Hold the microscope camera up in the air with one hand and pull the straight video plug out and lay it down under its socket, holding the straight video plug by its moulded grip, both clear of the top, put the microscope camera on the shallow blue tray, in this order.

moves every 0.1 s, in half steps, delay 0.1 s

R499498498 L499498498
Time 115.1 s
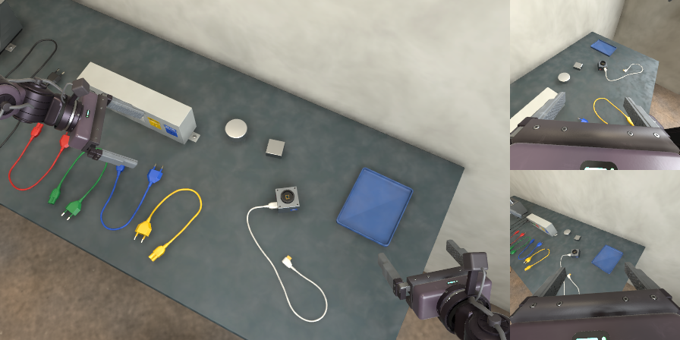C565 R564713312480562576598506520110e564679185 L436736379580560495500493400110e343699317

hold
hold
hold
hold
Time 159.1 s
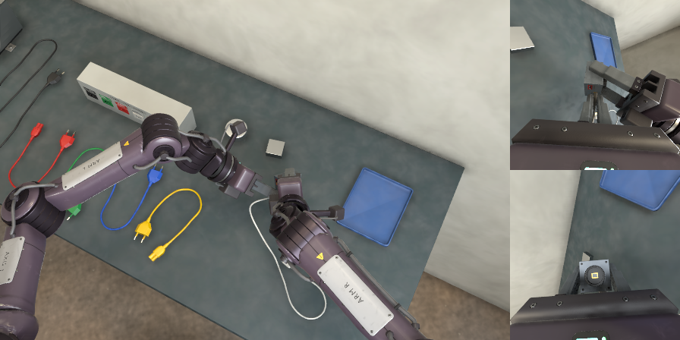C565 R516765367504569572511572431050e557692260 L507763359574566486546435440007e390732338

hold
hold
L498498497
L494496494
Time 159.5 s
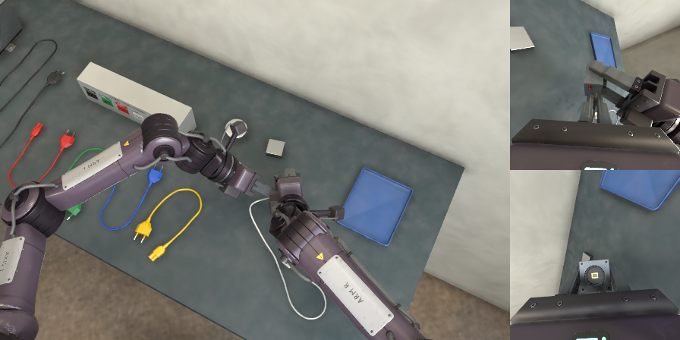C565 R516765367504569572511572431050e557692260 L507763359574566486546435440007e390732338

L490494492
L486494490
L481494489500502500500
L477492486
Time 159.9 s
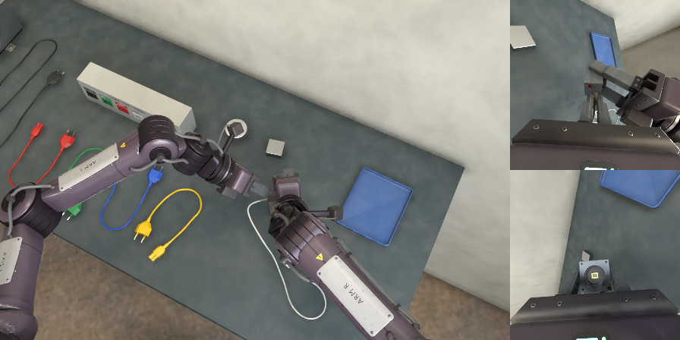C565 R515765367503569572511572431050e557692260 L505762358574566486546435440007e388732337

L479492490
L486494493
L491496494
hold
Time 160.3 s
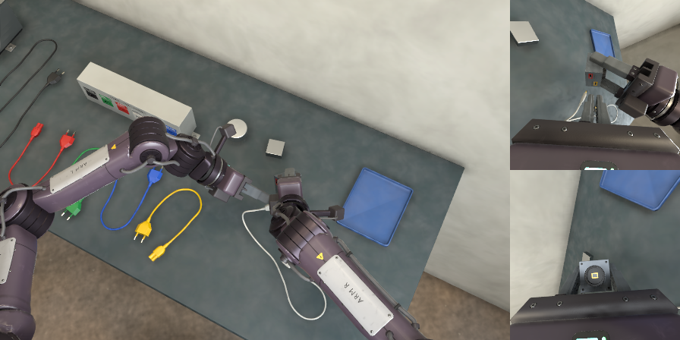C565 R516765367504569572511572431050e557692260 L502761356574566486546435439000e384732337

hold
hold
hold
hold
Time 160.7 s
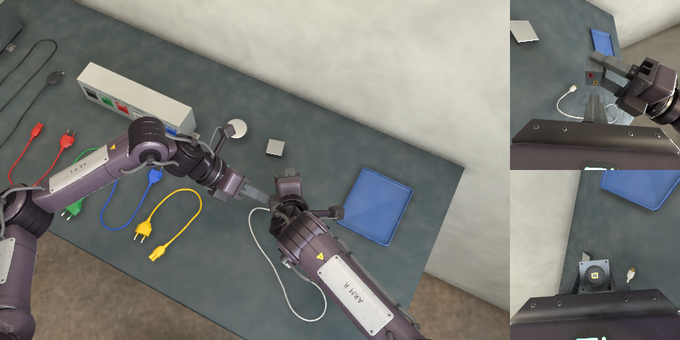C565 R516765367504569572511572431050e557692260 L502761356574566485546435439000e384732337

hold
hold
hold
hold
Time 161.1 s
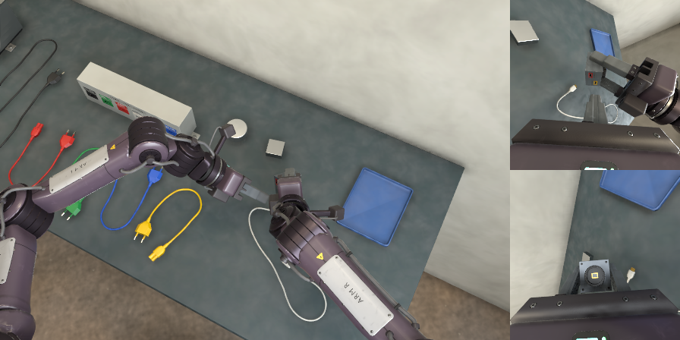C565 R516765367504569572511572431050e557692260 L501761356574566485546435439000e384732337

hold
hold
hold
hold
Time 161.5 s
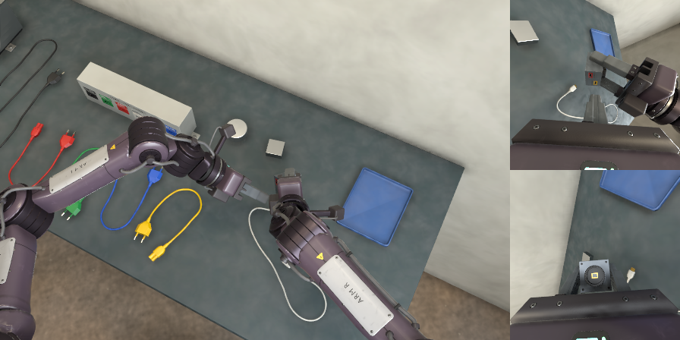C565 R516765367504569572511572431050e557692260 L502761356574566485546435439000e384732337

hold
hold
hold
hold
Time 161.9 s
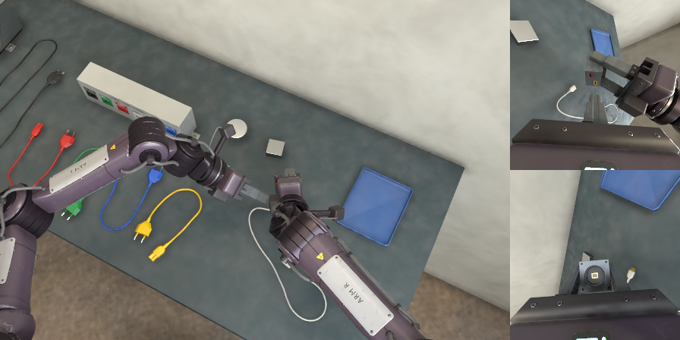C565 R516765367504569572511572431050e557692260 L502761356574566485546435439000e384732337

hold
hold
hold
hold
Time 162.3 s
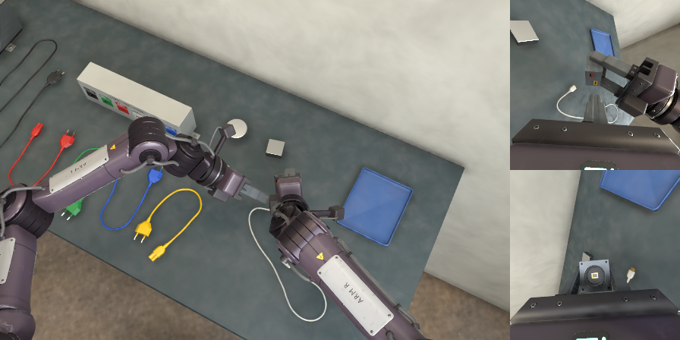C565 R516765367504569572511572431050e557692260 L502761356574566485546435439000e384732337

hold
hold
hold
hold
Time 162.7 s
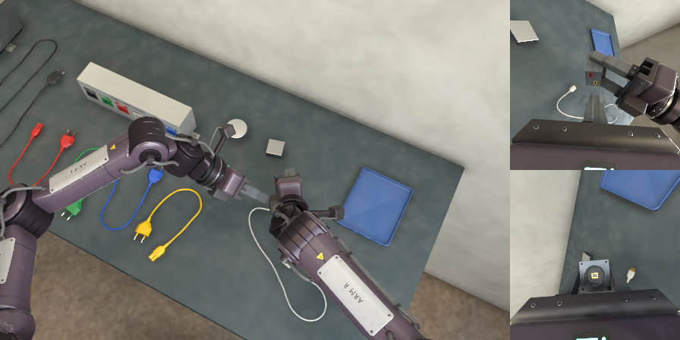C565 R516765367504569572511572431050e557692260 L502761356574566485546435439000e384732337

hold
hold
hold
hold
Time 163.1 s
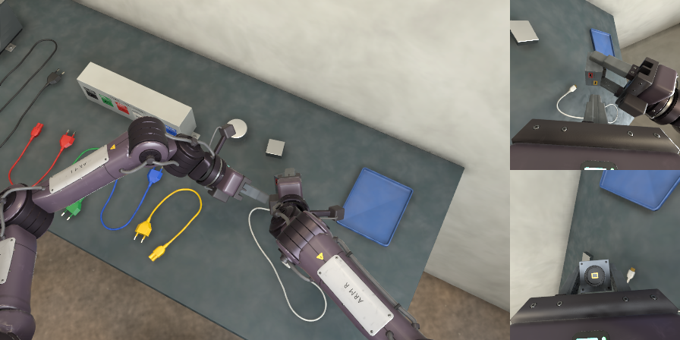C565 R516765367504569572511572431050e557692260 L502761356574566485546435439000e384732337

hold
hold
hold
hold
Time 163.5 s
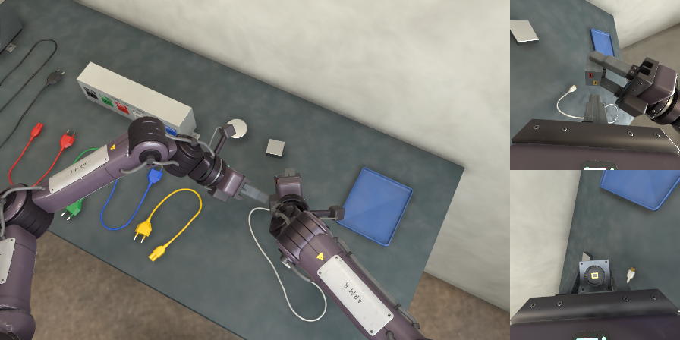C565 R516765367504569572511572431050e557692260 L502761356574566485546435439000e384732337

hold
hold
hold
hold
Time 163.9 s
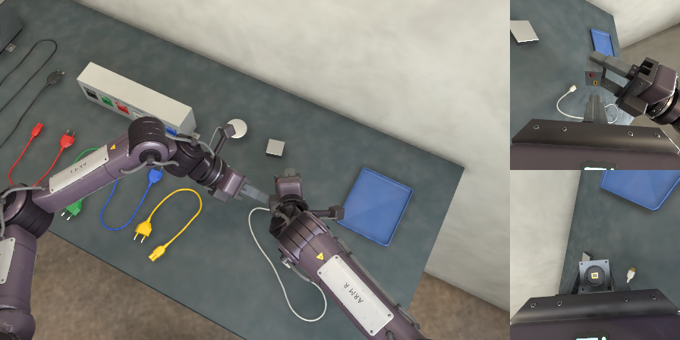C565 R516765367504569572511572431050e557692260 L502761356574566485546435439000e384732337

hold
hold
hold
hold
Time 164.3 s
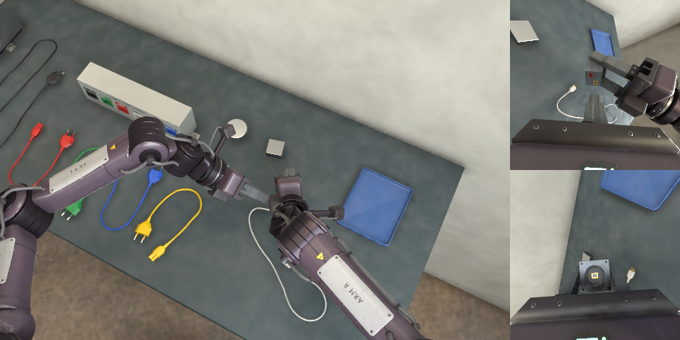C565 R516765367504569572511572431050e557692260 L502761356574566485546435439000e384732337

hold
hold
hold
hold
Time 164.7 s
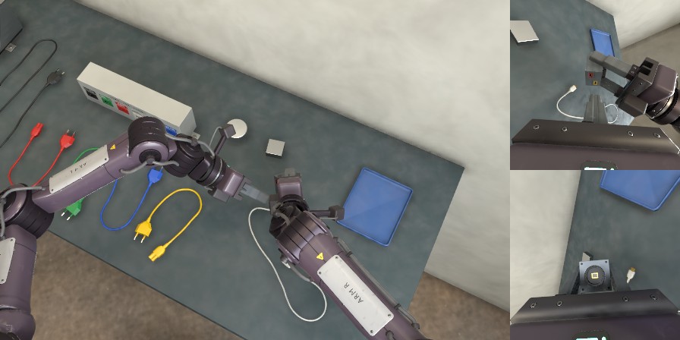C565 R516765367504569572511572431050e557692260 L502761356574566485546435439000e384732337

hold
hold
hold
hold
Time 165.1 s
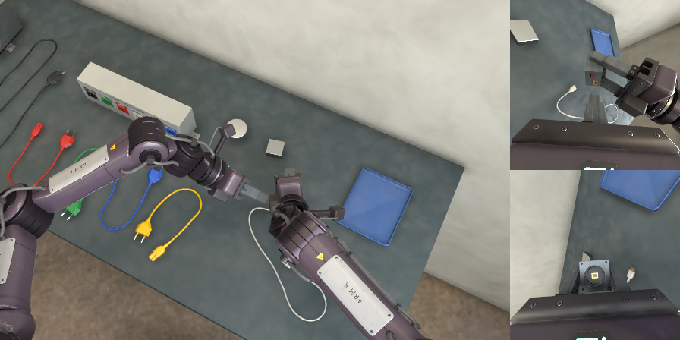C565 R516765367504569572511572431050e557692260 L502761356574566485546435439000e384732337

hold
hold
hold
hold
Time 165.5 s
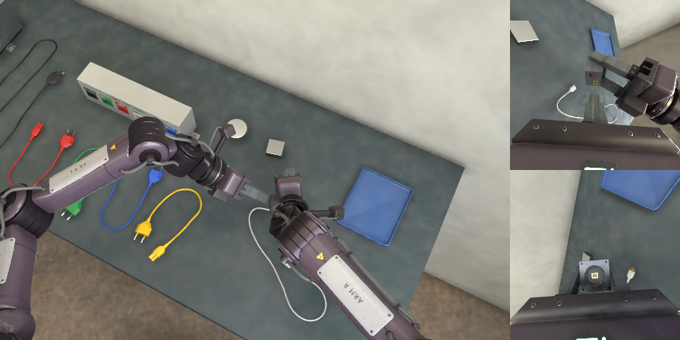C565 R516765367504569572511572431050e557692260 L502761356574566485546435439000e384732337

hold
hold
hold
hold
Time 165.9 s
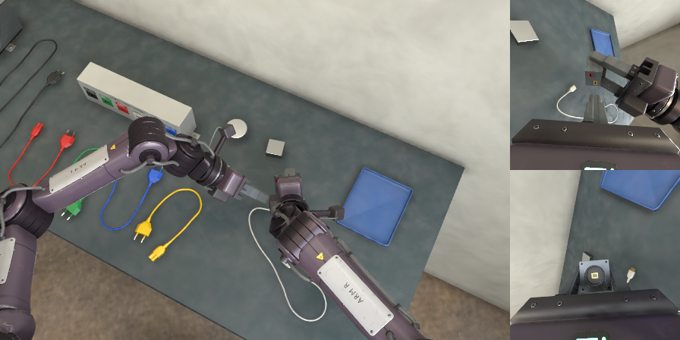C565 R516765367504569572511572431050e557692260 L502761356574566485546435439000e384732337

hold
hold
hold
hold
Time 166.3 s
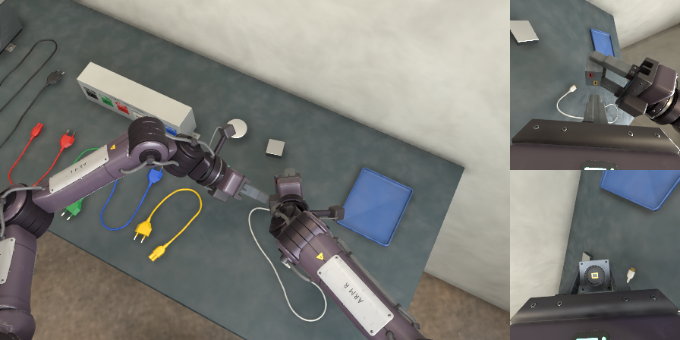C565 R516765367504569572511572431050e557692260 L502761356574566485546435439000e384732337

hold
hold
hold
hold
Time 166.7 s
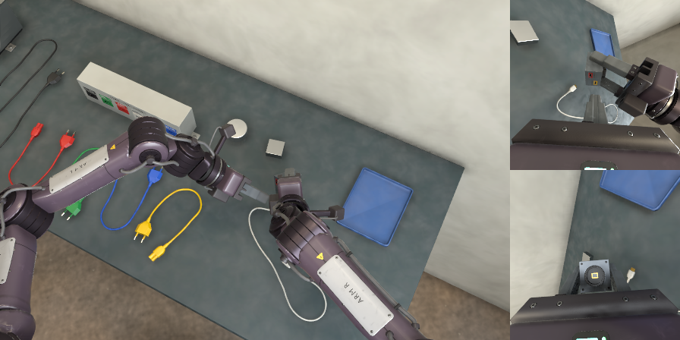C565 R516765367504569572511572431050e557692260 L502761356574566485546435439000e384732337

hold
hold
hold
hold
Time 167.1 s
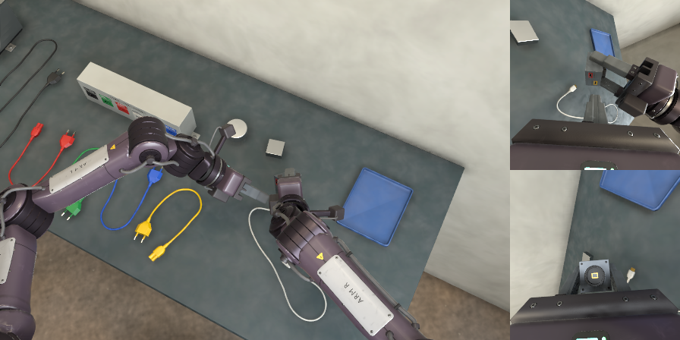C565 R516765367504569572511572431050e557692260 L502761356574566485546435439000e384732337

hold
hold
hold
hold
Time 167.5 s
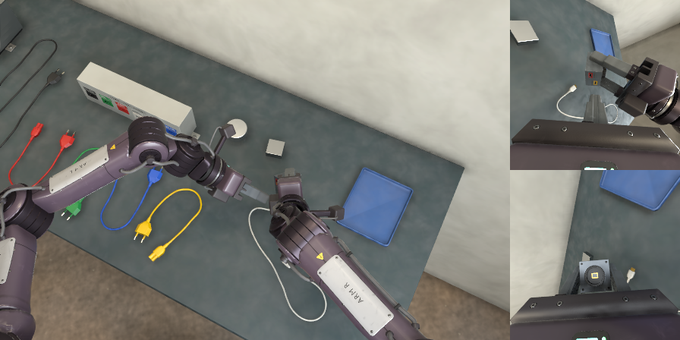C565 R516765367504569572511572431050e557692260 L502761356574566485546435439000e384732337

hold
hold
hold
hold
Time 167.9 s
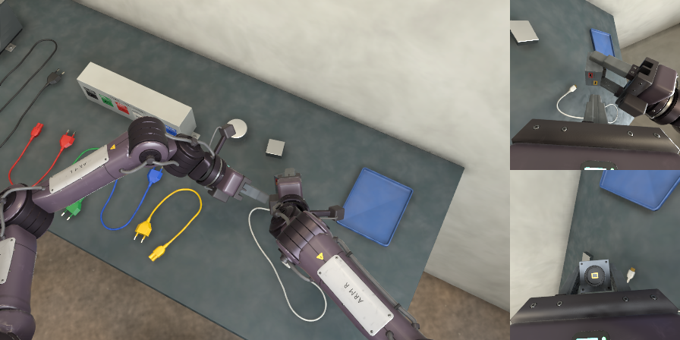C565 R516765367504569572511572431050e557692260 L502761356574566485546435439000e384732337

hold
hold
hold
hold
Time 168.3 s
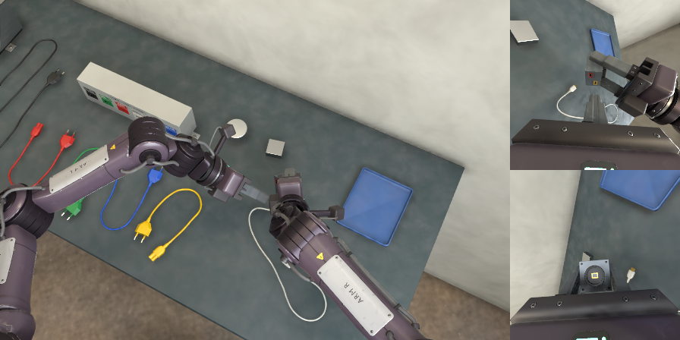C565 R516765367504569572511572431050e557692260 L502761356574566485546435439000e384732337

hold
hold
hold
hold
